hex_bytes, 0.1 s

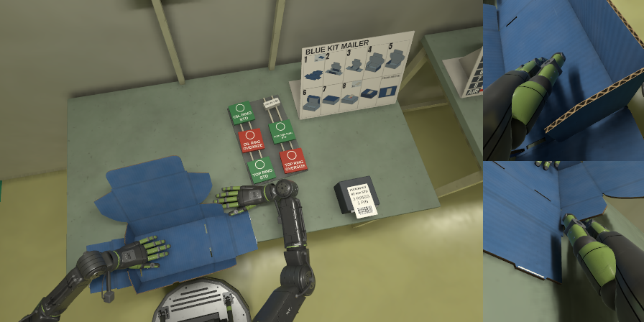R -7 1172 232, -33 94 -3, -94 -33 -7, 30, tips 55 104 74, 26 144 97, 4 153 102, -17 145 97, -40 123 85. L -366 1142 28, -16 99 -4, -92 -16 -36, 31, tips 56 -104 75, 27 -142 98, 5 -157 98, -18 -144 99, -40 -122 85. Base. Camera 1945, 0 94 34, 100 0 0

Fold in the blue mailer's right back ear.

8B98578097FD826792B0D8008008008008008008008008008008008008008008008057FC7FC800800800D638008008008008008007FA80C805800800800800800800800800800
